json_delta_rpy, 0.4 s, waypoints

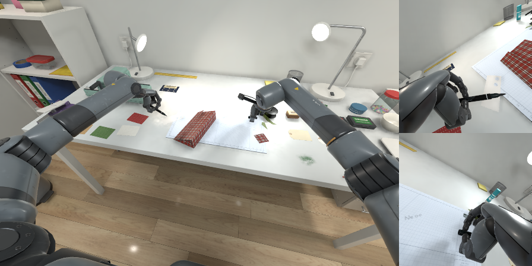R 754 -105 33, 3 11 -99, 96 -26 0, 0, tips 17 33 108, 25 55 109, 6 45 63, -14 43 56. L 696 353 54, -1 -18 -98, -99 13 -1, 0, tips 17 -35 107, 25 -54 109, 6 -45 63, -14 -42 57. Camera 130 17 524, 69 15 -71, 21 -98 0

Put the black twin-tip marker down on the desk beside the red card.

{"right": {"position": {"x": -1.0, "y": -0.2, "z": -18.1}, "rotation": {"roll": -0.1, "pitch": 0.1, "yaw": 0.2}, "thumb": {"thumb_x": 1.0, "thumb_y": 3.1, "thumb_z": -1.0}, "index": {"index_x": 0.0, "index_y": -4.7, "index_z": -3.2}, "middle": {"middle_x": 0.0, "middle_y": 0.0, "middle_z": -0.1}, "ring": {"ring_x": 0.0, "ring_y": 0.0, "ring_z": -0.2}}, "left": {"position": {"x": 0.3, "y": 0.6, "z": -47.8}, "rotation": {"roll": 1.1, "pitch": 1.5, "yaw": -0.7}, "thumb": {"thumb_x": 3.5, "thumb_y": -11.1, "thumb_z": -5.1}, "index": {"index_x": -1.0, "index_y": 11.3, "index_z": -7.5}, "middle": {"middle_x": 0.0, "middle_y": 0.0, "middle_z": -0.1}, "ring": {"ring_x": 0.2, "ring_y": 0.8, "ring_z": 0.7}}}
